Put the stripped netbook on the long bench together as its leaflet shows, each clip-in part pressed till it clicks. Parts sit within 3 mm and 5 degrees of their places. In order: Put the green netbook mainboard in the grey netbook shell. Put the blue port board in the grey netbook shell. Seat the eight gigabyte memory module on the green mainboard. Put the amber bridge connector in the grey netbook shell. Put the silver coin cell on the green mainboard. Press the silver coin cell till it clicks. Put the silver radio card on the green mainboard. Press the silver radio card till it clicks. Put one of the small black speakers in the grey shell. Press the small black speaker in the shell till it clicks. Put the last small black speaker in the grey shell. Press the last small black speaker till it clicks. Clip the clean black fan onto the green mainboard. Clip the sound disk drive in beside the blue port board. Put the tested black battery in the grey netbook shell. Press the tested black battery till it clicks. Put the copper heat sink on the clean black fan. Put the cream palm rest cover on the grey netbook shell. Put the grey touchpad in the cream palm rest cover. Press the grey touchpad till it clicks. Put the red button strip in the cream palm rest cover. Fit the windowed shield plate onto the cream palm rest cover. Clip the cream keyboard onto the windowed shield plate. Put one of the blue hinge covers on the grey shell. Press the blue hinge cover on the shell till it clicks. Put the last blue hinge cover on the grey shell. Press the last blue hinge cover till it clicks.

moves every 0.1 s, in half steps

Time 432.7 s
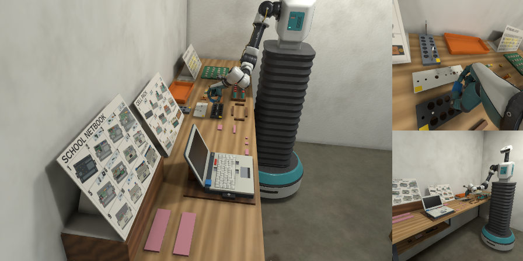C531 R534689659481597485439501579014t517526607i518566609m507545563r490542556l478541551e592645719

hold
R503496501500500500500
R503496501
hold
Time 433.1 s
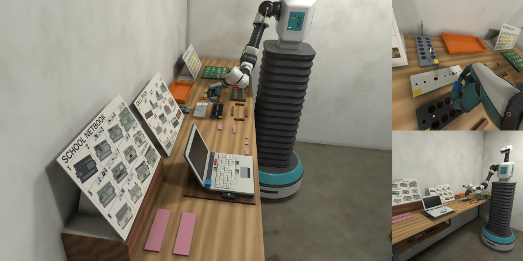C531 R533689659481597486441500581014t517526607i518566609m507545563r490542556l478541551e592645718

Rt501507497r499501499
R500498500
hold
hold
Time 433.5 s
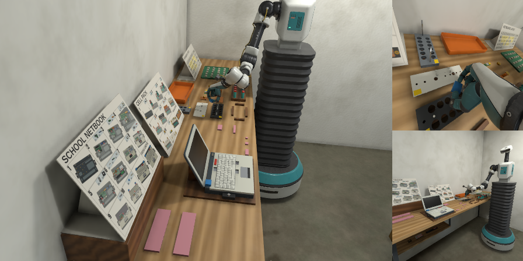C531 R533690659481597486441500581014t518526607i518566608m507545563r490543556l478541551e592645718

hold
hold
B501501499
B504503498
B507506496
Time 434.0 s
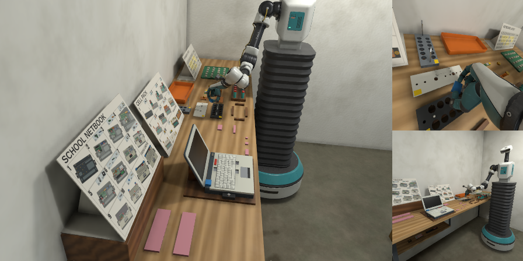C531 R533689659481597486441501581014t518526607i518566608m507545563r490543556l478541551e592645718

B511508494
B514510493
B517512491
B520515489
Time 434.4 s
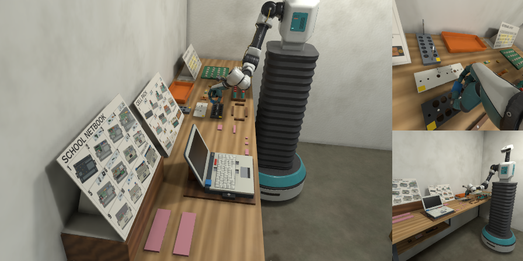C531 R535689655481597486443501582014t518526607i518566608m507545563r490543556l478541551e595645713

R500498500 B523517488
B526519487
B529522485
B531524483
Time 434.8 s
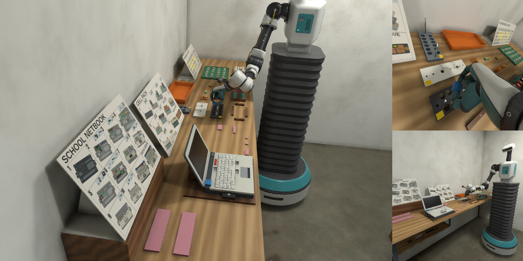C531 R538690648480597487447501585014t518526607i518566608m507545563r490543556l478541551e600645704

B534525482
B537527480
B539529479
B541530478
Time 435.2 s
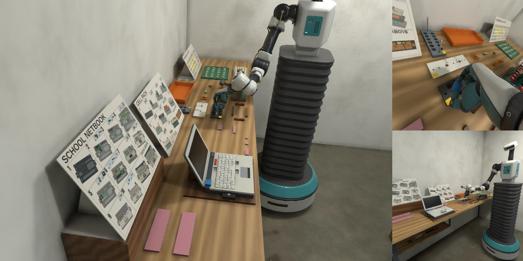C531 R541690639479597488452501588014t518526607i518566608m507545563r490543556l478541551e606645691

B544532477
B545533477
B547534475
B550536474
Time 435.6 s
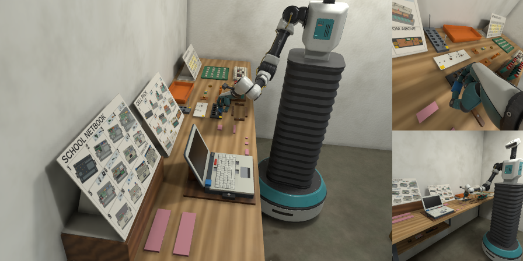C531 R545689626478597489458501591014t518526607i518566608m507545563r490543556l478541551e613645675

B551537473
B552538473
B554539471
B554539471
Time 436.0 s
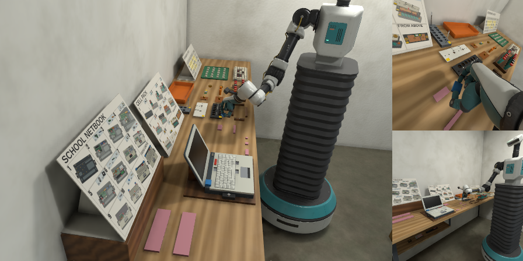C531 R548689612478597491465501594014t518526607i518566608m507545563r490543556l478541551e620645655

B557540470
B556540471
B558542470
B557541470
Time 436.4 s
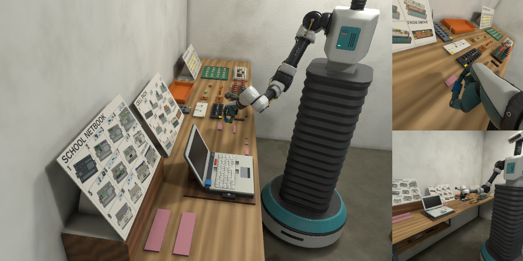C531 R550690596477597493474501596014t518526607i518566608m507545563r490543556l478541551e625645633

B557541470
B557541470
B557541470
B557541470
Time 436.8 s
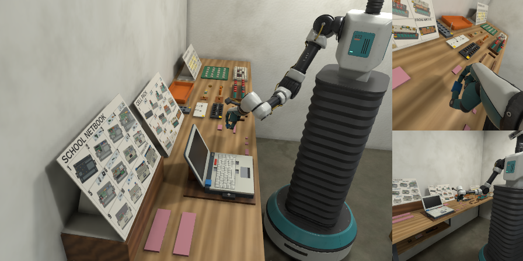C531 R550690580477597495482501598014t518526607i518566608m507545563r490543556l478541551e628644611

B556541470
B555539471
B555539472
B554539472
